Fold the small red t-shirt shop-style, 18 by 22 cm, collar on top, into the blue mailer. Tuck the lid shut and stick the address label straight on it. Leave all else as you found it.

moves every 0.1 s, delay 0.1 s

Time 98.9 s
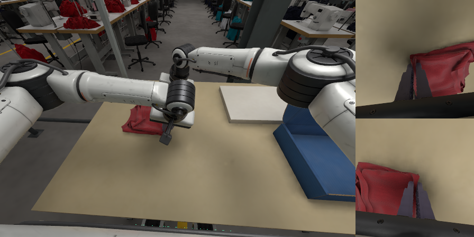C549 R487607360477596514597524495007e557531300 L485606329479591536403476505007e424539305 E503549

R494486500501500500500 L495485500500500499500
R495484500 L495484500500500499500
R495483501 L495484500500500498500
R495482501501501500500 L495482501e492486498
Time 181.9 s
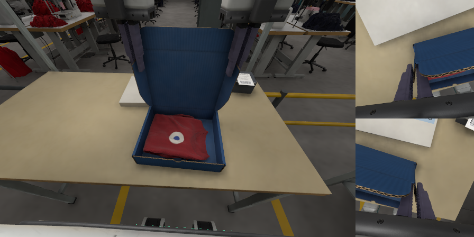C549 R538550337501600499600499504008e586495282 L468550343499600500598501480009e417493289 E503549

R496499500500512500500 L505499499500489500500
R495500500500513500500 L505500499500488499500
R494500500500513501500 L504500499500488499500
R495500500500513501500 L505500500500489500500
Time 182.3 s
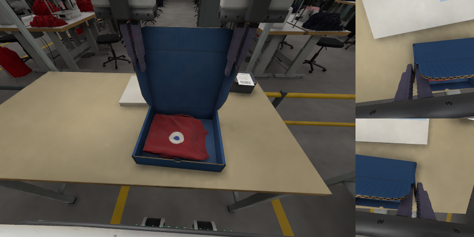C549 R537550337501600499599499486009e585494282 L469550343499600500600501497008e418492289 E503549

R495499500500513500500 L505500500500489500500
R495499500500512500500 L505499500500489500500
R496500500501511500500 L504500500500490500500
R497500500501509500500 L504500499500492499500
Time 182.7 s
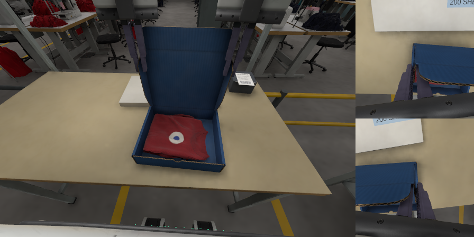C549 R536550337500600499594499467008e584493282 L470550343499600500599501514008e420492289 E503549

R497500500500507500500 L503499500500494499500
R497499501500504501500 L502499500500497500500
L502499500500499500500
R499500500500500500500
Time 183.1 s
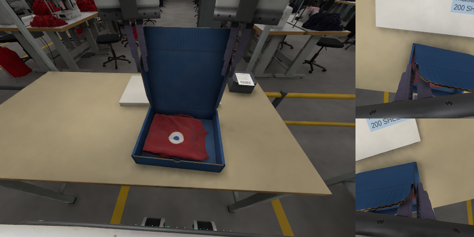C549 R535550337500600499590499457008e584493281 L471550343499600499597501524008e420491289 E503549

hold
R499500500500500500510 L501500500500500500510
R501500500 L500500499
R503500499500499500519 L497499499500501500519
